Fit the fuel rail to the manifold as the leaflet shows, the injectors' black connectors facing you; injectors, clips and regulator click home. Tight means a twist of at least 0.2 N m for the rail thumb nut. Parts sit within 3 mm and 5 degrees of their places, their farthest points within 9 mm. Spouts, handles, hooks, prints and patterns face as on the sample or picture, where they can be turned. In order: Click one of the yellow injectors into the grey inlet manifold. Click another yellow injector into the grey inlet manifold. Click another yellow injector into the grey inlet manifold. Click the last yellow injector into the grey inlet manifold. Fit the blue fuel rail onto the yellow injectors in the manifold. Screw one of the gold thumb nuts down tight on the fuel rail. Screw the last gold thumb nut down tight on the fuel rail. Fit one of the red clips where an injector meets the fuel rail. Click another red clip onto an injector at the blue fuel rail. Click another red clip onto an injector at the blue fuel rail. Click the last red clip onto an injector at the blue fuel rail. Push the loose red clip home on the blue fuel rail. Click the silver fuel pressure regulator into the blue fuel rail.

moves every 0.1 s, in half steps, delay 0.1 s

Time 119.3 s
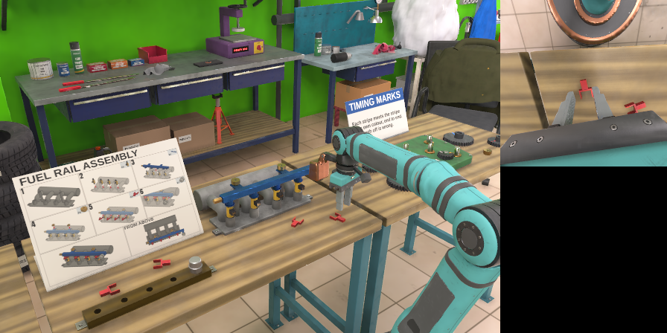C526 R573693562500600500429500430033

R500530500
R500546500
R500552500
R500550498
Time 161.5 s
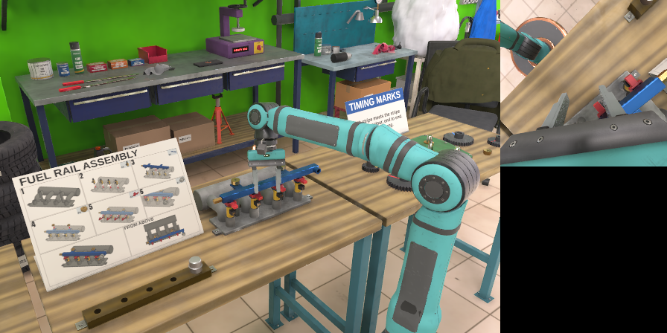C526 R509670547502595468400501496057

R414482403476540503500
R412482403474540505500
R412480403474540507500
R412480405476540509500
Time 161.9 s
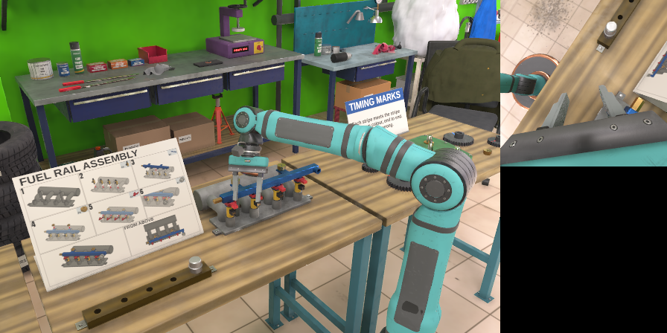C526 R493668530491589455402501521057

R412484407478540511500
R411498409478540511500
R415516413478538511500
R429546427482532511500
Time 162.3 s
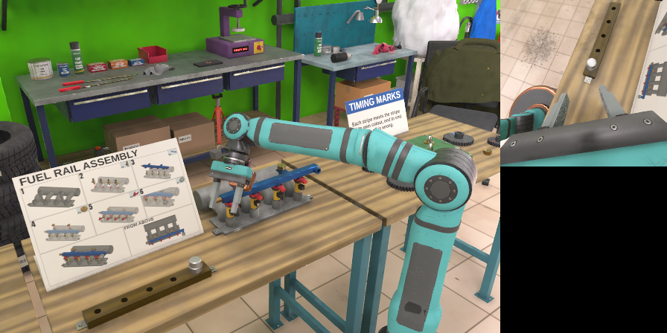C526 R477665513475581448410500544057

R446568446488526510500
R469576469
R487566485496508504500
R498542496
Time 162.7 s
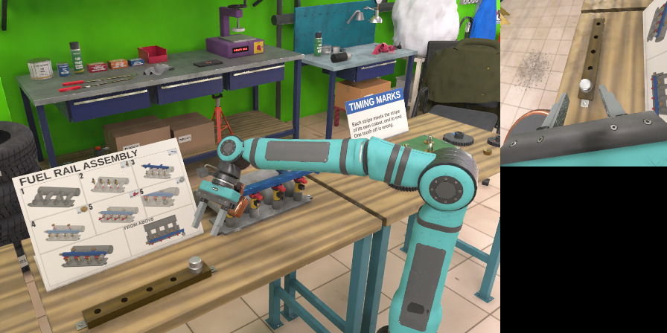C526 R465676502462575446418501558057

hold
hold
hold
hold
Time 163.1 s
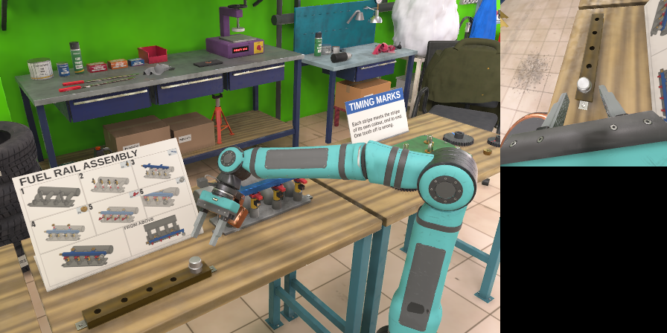C526 R465681501461574446419500559057

hold
R493516486
R485534473
R477548463
R477548463
R481542467
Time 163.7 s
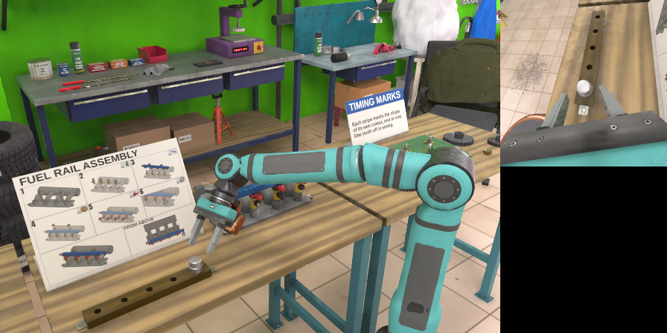C526 R462687497461574446419500559057

R485532473
R491516486
hold
hold
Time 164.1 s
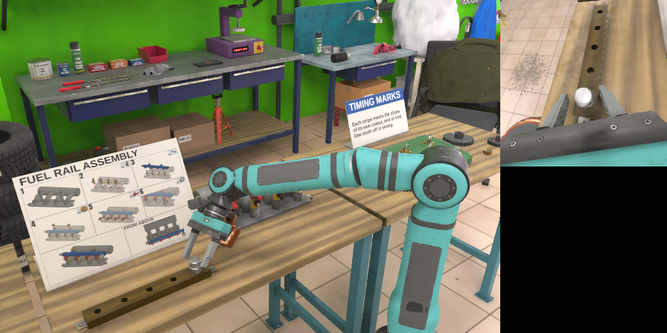C526 R459693493461574446419500559057

R504498498502500500460
R504498498502500500460
R502498498500500500460
R502498500500500500464
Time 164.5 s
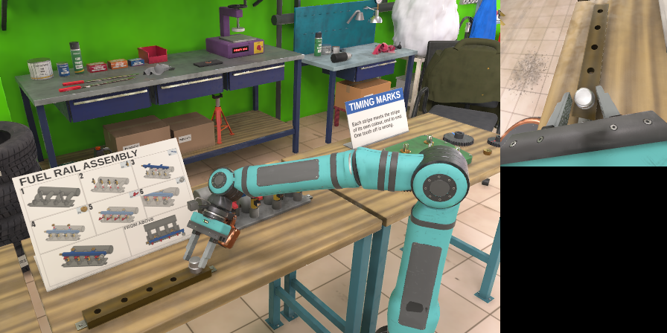C526 R459694492461575446419500559036

hold
hold
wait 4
R504498502
hold
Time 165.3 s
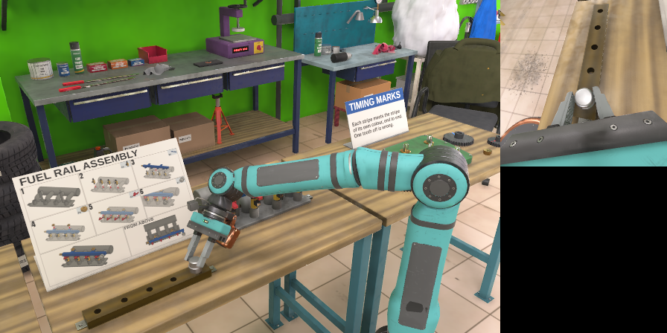C526 R459694492461575446419500559035

hold
hold
R502474498
R504450500502498498500
R520432507510492494500
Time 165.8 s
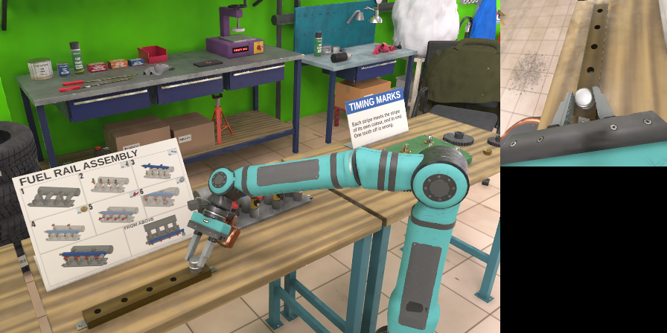C526 R459693493461575446419500559035

R539430518518484489500
R573442535527474485500
R602456550535468481500
R626476563539466479500
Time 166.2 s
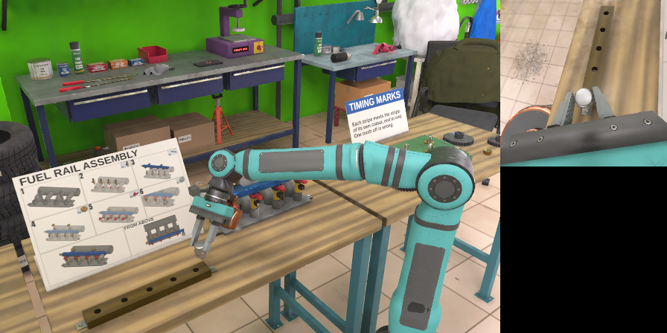C526 R465681496470582451414500552035

R637488569543466480500
R639496575543464482500
R639498577545464486500
R635498583545464488500
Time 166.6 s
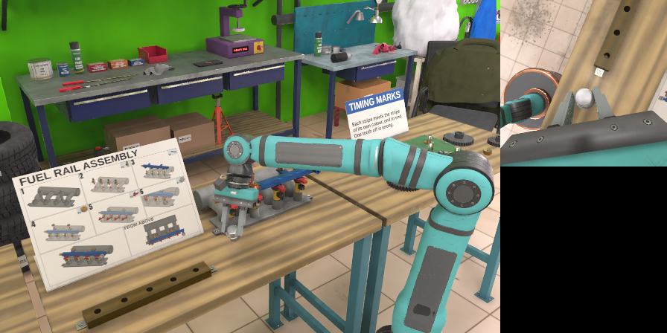C526 R488679508489594469405499532035

R633498585546464490500
R631498589546464492500
R627498591548464496500
R622496595548464498500
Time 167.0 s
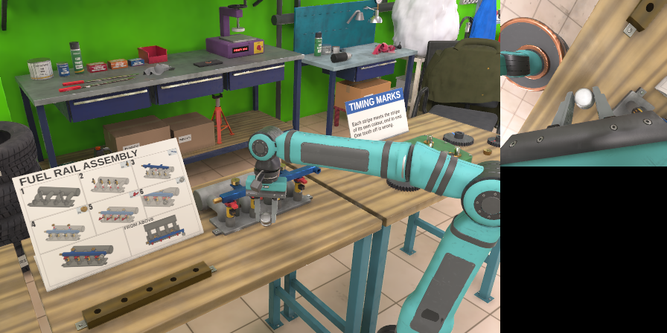C526 R512678523499600494401499510035

R618496599548464500500
R612494604548464504500
R608494606548466506500
R596492598544468508500
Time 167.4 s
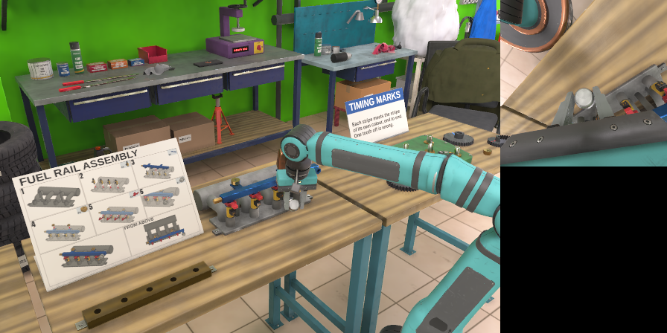C526 R533678541496597522401499487035

R583494591540472508500
R571494585536474509500
R563494578532476509500
R559494572530478509500
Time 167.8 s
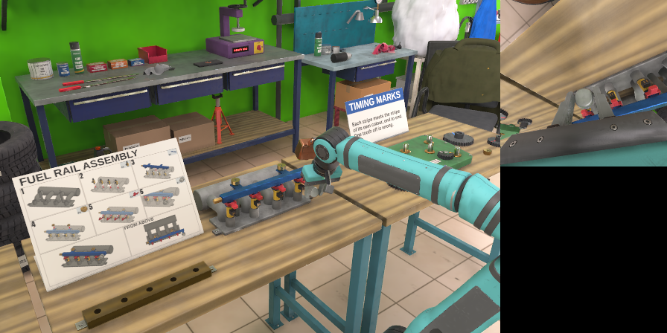C526 R549677558485589543405499469035

R555496572528478511500
R551498574528478513500
R549500576528478513500
R543502574528480513500
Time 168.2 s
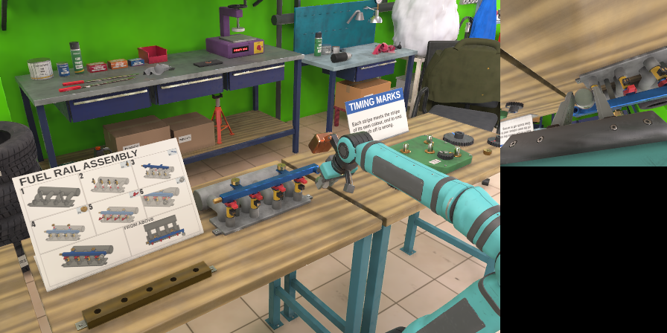C526 R559676571472579554411499455035

R529506567524484511500
R516508555518488509500
R507506532
hold
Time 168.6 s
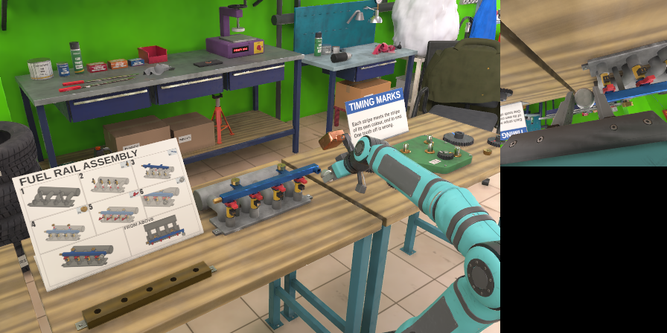C526 R564677583460568561416500445035

hold
hold
hold
hold
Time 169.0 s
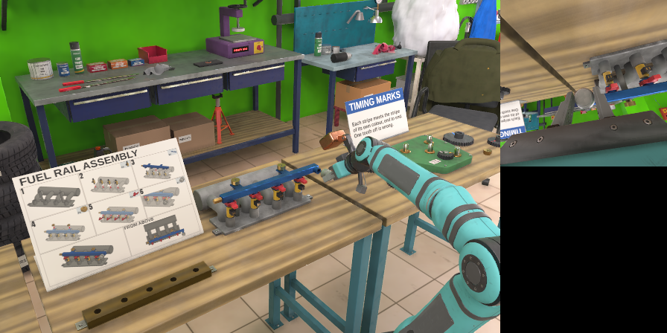C526 R565677585459567562417500444035

hold
R500500500
hold
hold
R500498498
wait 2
R494500510500500502500
R485500521
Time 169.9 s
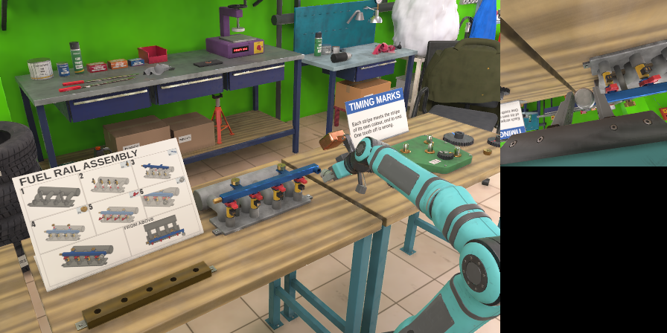C526 R564678585459567562417500444035

R479502529
R479500531
R479498531
R481498531
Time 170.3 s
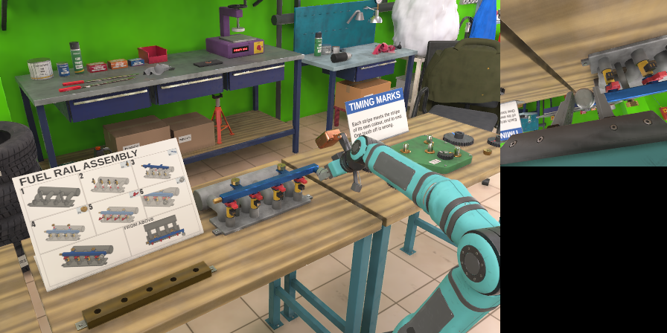C526 R561678589458567562417500444035

R483496525
hold
R485498523506500504500
R485498523
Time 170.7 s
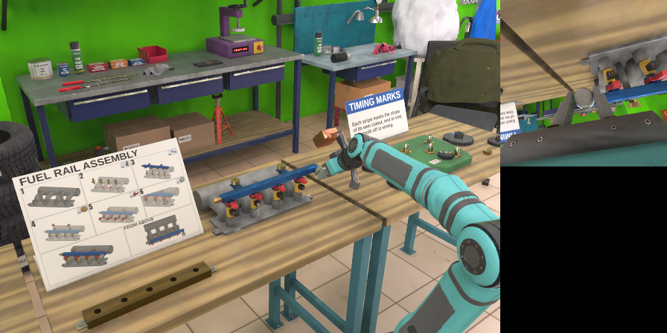C526 R560678590460569560417500444035

hold
R487498522
R494498512
R500498502
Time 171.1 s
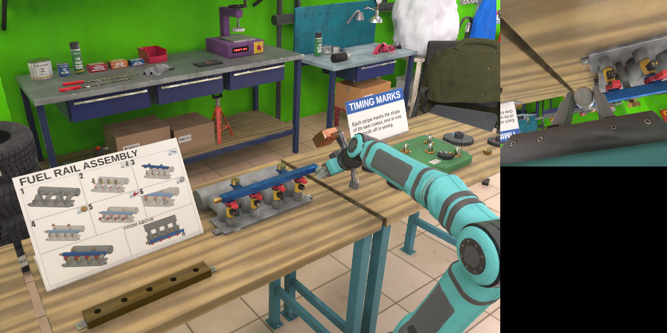C526 R560678591459568560417500444035

R502498498
R504498494
hold
hold
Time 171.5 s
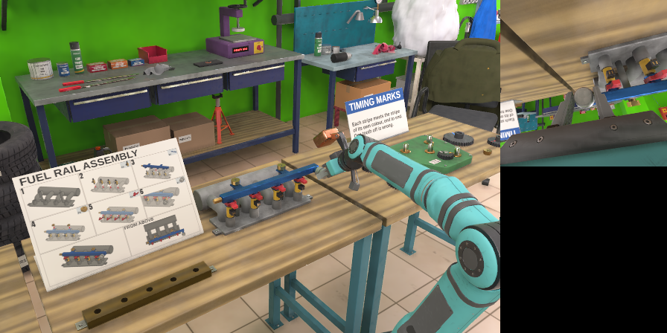C526 R560678591458567562417500444035

R504498496498500500521
hold
hold
hold
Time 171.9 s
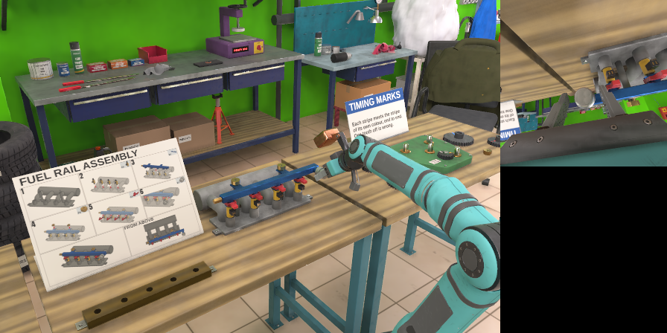C526 R561678590458567562417500444056

hold
hold
R509486486
R517470473
R530448457
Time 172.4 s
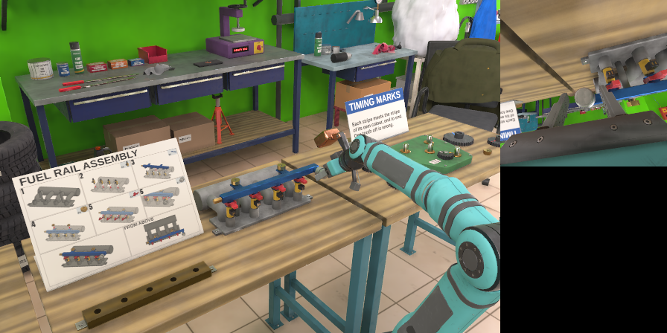C526 R561678590458567561417500444056

R534430451
R536416449
R532408453
R530408457
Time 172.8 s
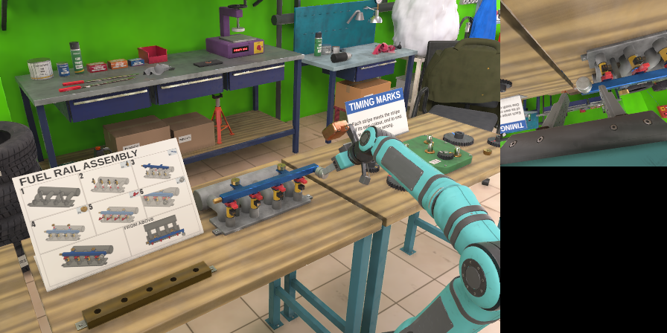C526 R566666582458567562417500444056

R527412463
R521430471
R517448479
R508470488
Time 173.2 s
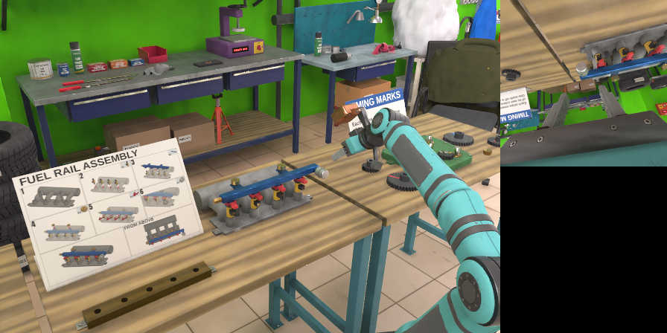C526 R571651575458567561417500444056

hold
hold
R502500500
hold
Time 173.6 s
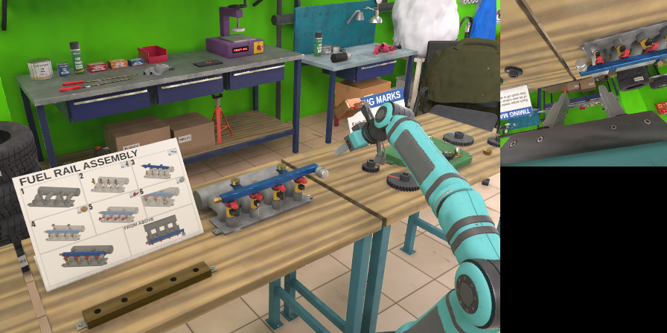C526 R572647573458567561417500444056

hold
hold
hold
hold
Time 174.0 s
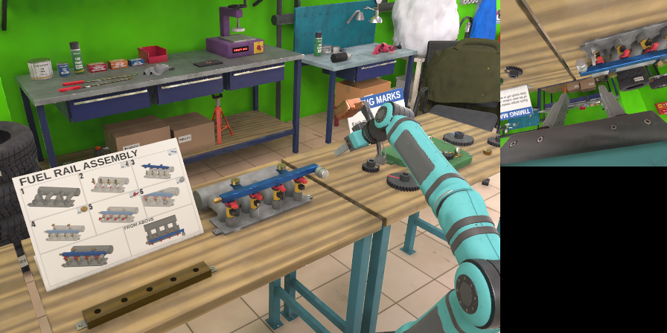C526 R572647573458567561417500444056

hold
hold
hold
hold
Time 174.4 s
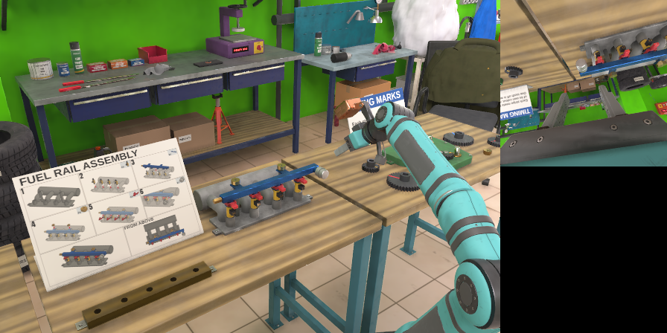C526 R572647573458567561417500444056

done
